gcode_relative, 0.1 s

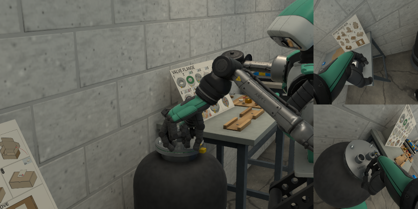R 472 -84 29, 0 0 -100, 44 -90 0, 5, tips 16 32 106, 18 60 108, 6 45 63, -10 43 56, -22 42 51. L 339 399 231, 0 -1 -100, -99 -17 1, 44, tips 15 -17 125, 24 -76 125, 6 -77 125, -10 -40 66, -22 -39 60. Base. Camera 100 1230 567, 34 -91 -26, -94 -34 -3

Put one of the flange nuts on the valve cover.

T1 G91 G1 X0.2 Y0.5 Z0.5 A-0.3 B0.0 C-11.6 S0.0
T2 G91 G1 X0.0 Y0.0 Z0.0 A0.0 B0.0 C0.0 S44.1
